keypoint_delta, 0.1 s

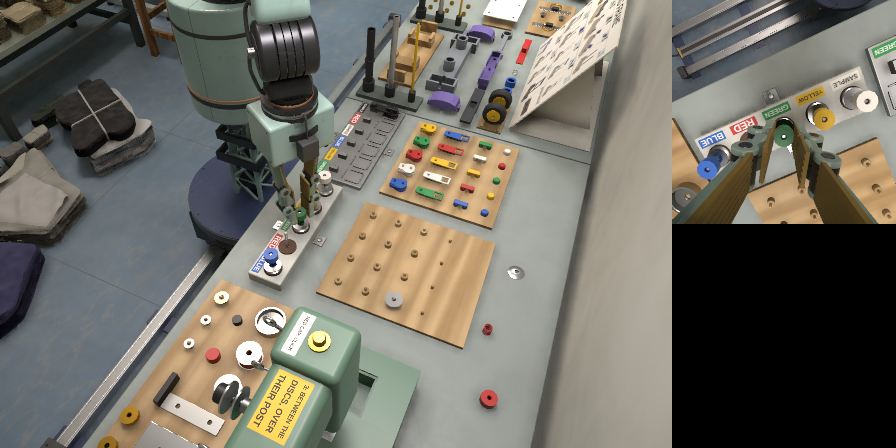R -73 728 660, 0 100 0, 84 0 54, 24. Base. Camera 1590, 0 76 65, 100 0 0

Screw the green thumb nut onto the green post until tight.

R501501501499500478501500522 B500500500
